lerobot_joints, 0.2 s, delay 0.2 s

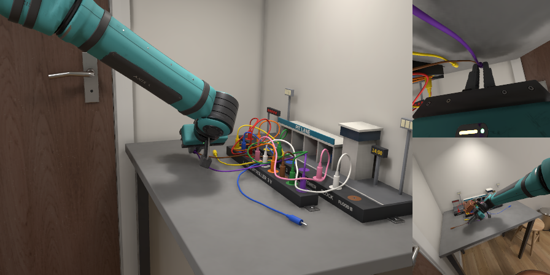R joints -9 2 122 63 64 -114, 605 265 34, 1 81 -58, -100 1 0, 10. Camera 292 -757 342, 31 92 -25, 95 -32 1
{"j1.pos": -8.8, "j2.pos": 1.7, "j3.pos": 121.9, "j4.pos": 63.0, "j5.pos": 64.1, "j6.pos": -114.4, "grip.pos": 9}

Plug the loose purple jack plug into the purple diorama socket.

{"j1.pos": -11.8, "j2.pos": 0.4, "j3.pos": 106.4, "j4.pos": 37.9, "j5.pos": 76.8, "j6.pos": -101.5, "grip.pos": 0}
